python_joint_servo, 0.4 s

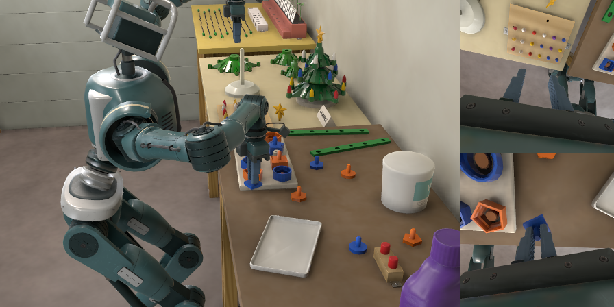R joints 116 55 -106 125 -75 86 -128, 360 -202 70, 0 0 -100, 27 -96 0, 12. L joints -9 125 27 84 124 -107 10, 379 443 283, -1 0 -100, 0 -100 0, 40. Torso joints 258. Base. Camera 181 -1631 862, 7 89 -45, 100 -9 -1
right.servo_j([2.025, 0.955, -1.856, 2.177, -1.303, 1.501, -2.239])
right.gripper.move(0.012)
left.servo_j([-0.161, 2.188, 0.468, 1.460, 2.172, -1.863, 0.178])
left.gripper.move(0.040)
torso.move(0.258)
base.move(0.000, 0.000, 0.000)

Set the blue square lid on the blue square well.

right.servo_j([2.063, 0.626, -1.776, 2.042, -1.175, 1.472, -1.899])
right.gripper.move(0.009)
